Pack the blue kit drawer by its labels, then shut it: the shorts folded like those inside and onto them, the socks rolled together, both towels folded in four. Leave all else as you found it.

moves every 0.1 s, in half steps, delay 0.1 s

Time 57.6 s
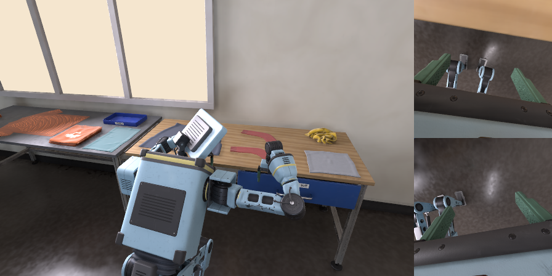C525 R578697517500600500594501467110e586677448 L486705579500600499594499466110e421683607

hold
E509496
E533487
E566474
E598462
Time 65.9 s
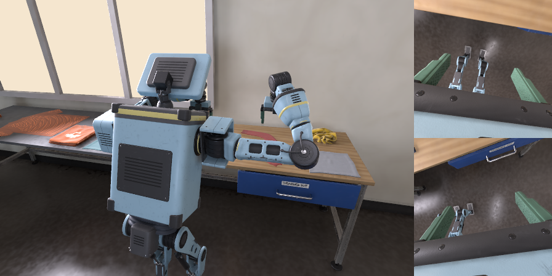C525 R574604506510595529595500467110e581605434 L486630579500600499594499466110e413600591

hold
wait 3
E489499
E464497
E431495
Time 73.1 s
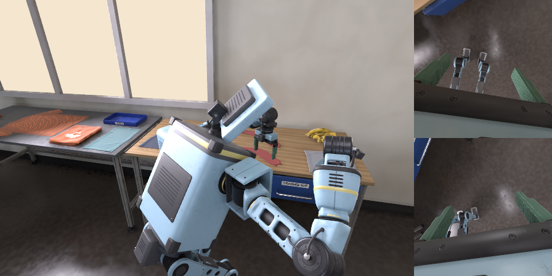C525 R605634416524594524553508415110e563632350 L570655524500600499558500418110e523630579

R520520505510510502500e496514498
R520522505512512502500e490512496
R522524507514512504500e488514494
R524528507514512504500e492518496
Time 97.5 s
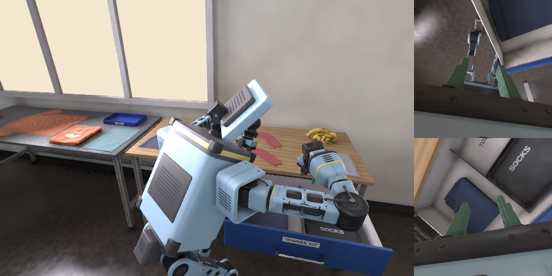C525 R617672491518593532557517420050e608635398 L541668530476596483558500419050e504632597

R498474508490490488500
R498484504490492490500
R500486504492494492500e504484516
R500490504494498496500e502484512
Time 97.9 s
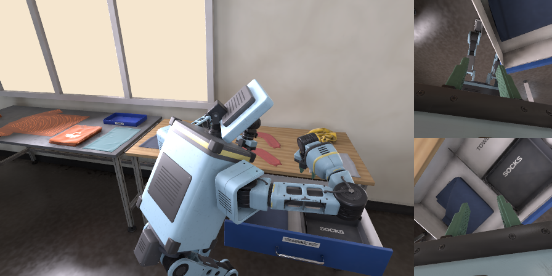C525 R616667492524594525564504424050e610631404 L541668530476596483558500419050e504632597

R500494502496500498500
R500498500
hold
hold
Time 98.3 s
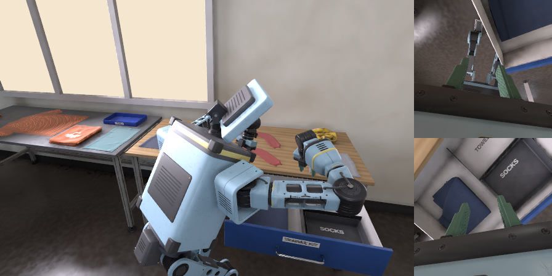C525 R616666492526594522565500424050e610629406 L541668530476596483558500419050e504632597

hold
B500501503
B498505511
B497510523
B495516536
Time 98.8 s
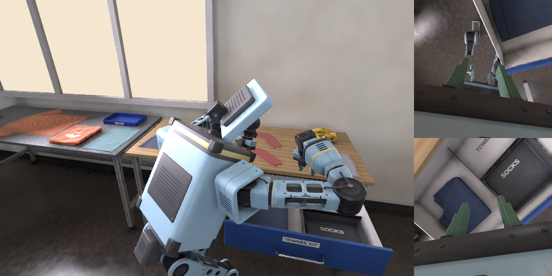C525 R615666496525594523567500426050e610629412 L538668532476596482560500420050e498632600

B493520547
B492524556
R498498500 B491527563
B489529569
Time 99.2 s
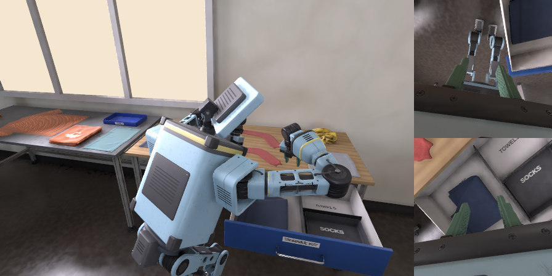C525 R600666522521594526578500437050e609629441 L519668547480596479571500430050e466632607

B488531573
B489531575
B489531574
B489530572
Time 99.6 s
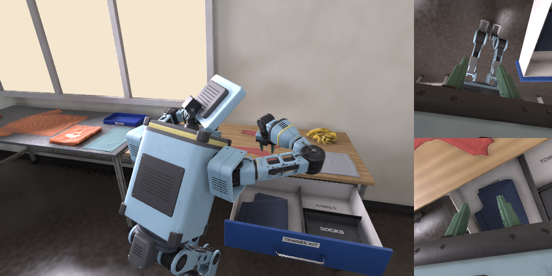C525 R572665557515594530590500456050e599629479 L488668562485596475585500448050e422632608

B490528567
B491525561
B492522552
B494518543
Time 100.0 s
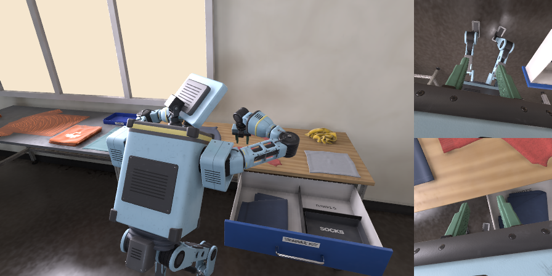C525 R541665580509594533597500475050e584629508 L458668569491596472594499466050e386632602

B496514532
B497509520
B499503507
B505500500
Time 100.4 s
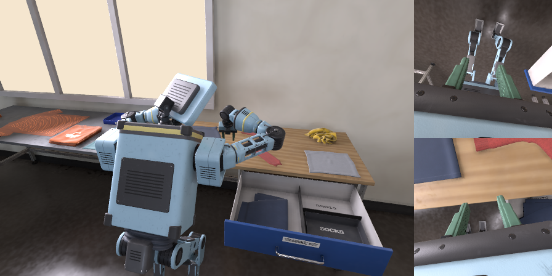C525 R527665589506594533599500483050e578629518 L444668570493596471597499474050e373632598

B515499499
B526499500
B536500501
B545500501
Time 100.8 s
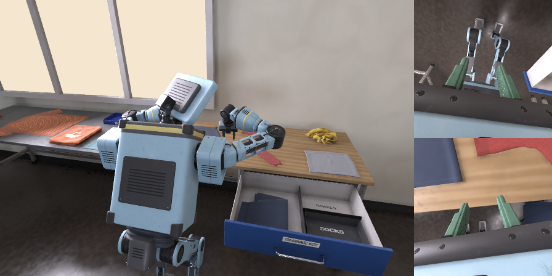C525 R530665596506594534599500483050e581629527 L447668577493596472597500474050e377632608

B552500500
B557499500
B562499500
B565499500
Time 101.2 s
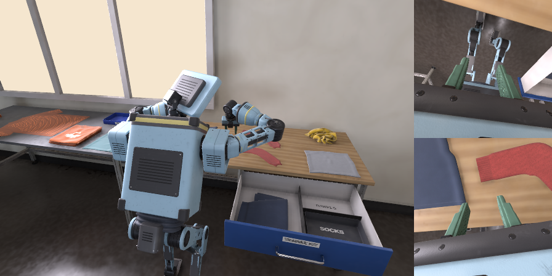C525 R536665619506594534599500483050e587629552 L453668600493596472597500474050e383632632

B566499500
B564499500
B562500500
B558500500
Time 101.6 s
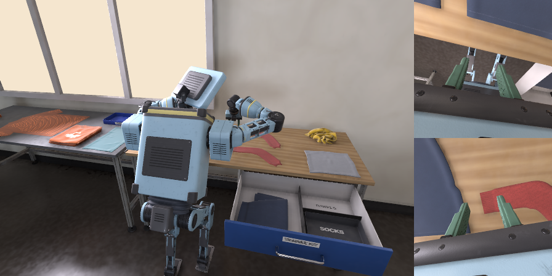C525 R544666647506594533599500483050e595629580 L461668629493596471597500474050e391632660

B553499500
B545499500
B537499500
B528500500
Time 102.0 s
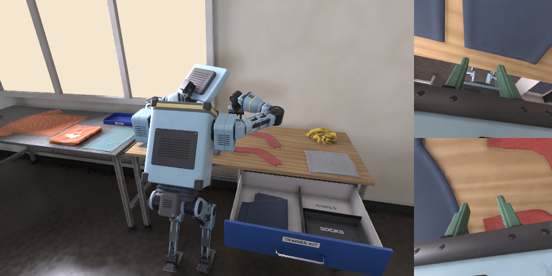C525 R550666669506594533599500483050e601629600 L467669650493595471597500474050e397632680

B518500500
hold
hold
hold
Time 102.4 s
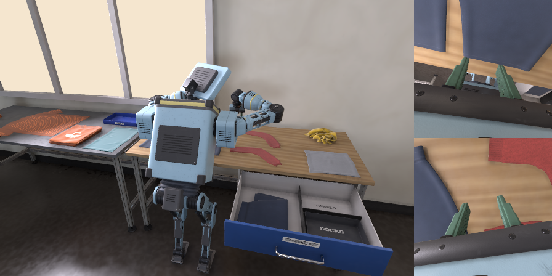C525 R551666676506594533599500483050e602629604 L469669657493595471597500474050e398632684

hold
hold
hold
hold
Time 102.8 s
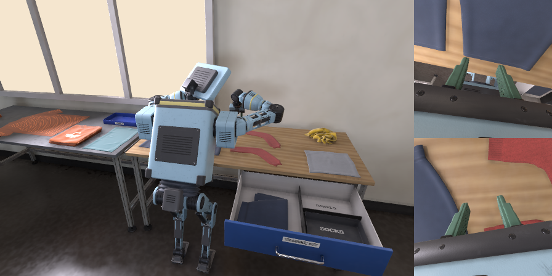C525 R551666675506594533599500483050e602629604 L469668656493596471597500474050e398632684

hold
E506501
E527505
E559510
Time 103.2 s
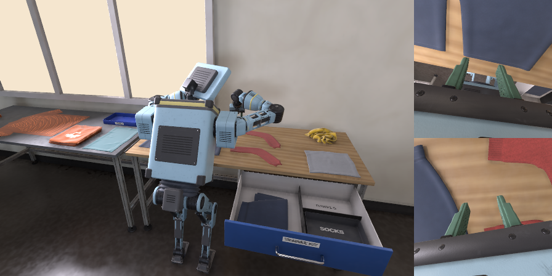C525 R551666675506594534599500483050e602629604 L469668656493596472597500474050e398632684

E592516
E617520
E629522
E626521
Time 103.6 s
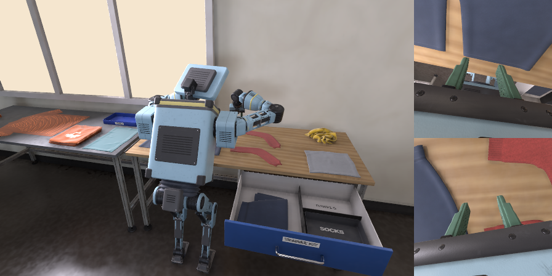C525 R551666675506594534599500483050e602629604 L469668656493596472597500474050e398632684

E608518
E576512
hold
hold
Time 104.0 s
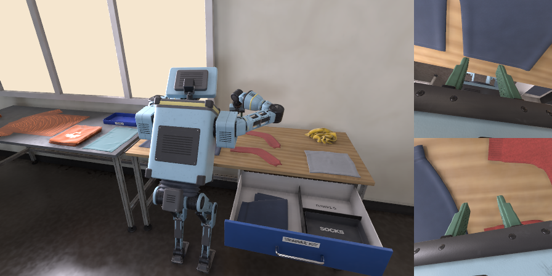C525 R551666675506594534599500483050e602629604 L469668656493596472597500474050e398632684

hold
hold
hold
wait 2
R494506508 L506506496
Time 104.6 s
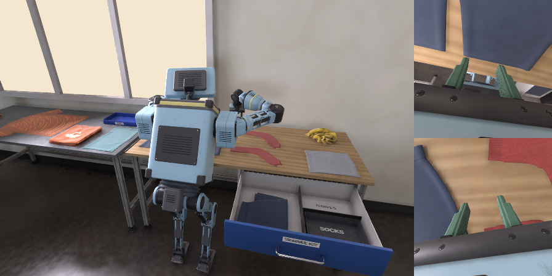C525 R551666675506594534599500483050e602629604 L469668656493596472597500474050e398632684

R488512516 L512512490
R482516522500502500500 L518514486
R478518528500502500503 L522516484500500500503
R474520534500502500500 L526520480
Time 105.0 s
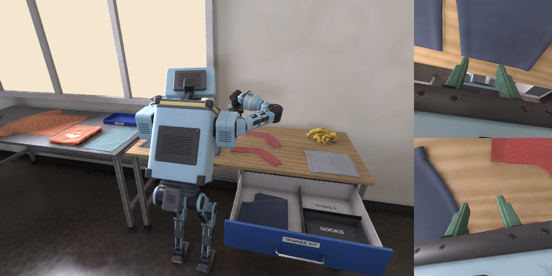C525 R549668678506594533598500483050e600630608 L471670654493596472597500474050e400633684

R470522538500502500495 L532522476500500500497
R467524544500502500500 L536522474
R465526548500502500497 L540524470
R461528552500504500500 L542526468
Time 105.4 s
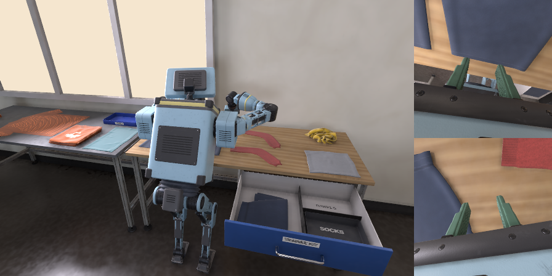C525 R542673688507594533598500481048e592632620 L479676648492596472597500474048e411636684

R459528554500504502500e459508550 L544526467
R457526557500502502500e455504549 L544526467e548506493
R459526556500502500500 L546526465
R459526554500504500503 L546524465500500500503
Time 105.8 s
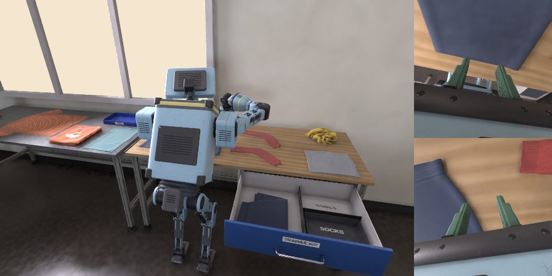C525 R532680700507595532598500478048e582634631 L489682641492596472597500474048e422638683

R459530552 L544526465
R459530554500502500496 L542528468500498498496
R459532554500504500500 L544530467
R459534552 L542532468
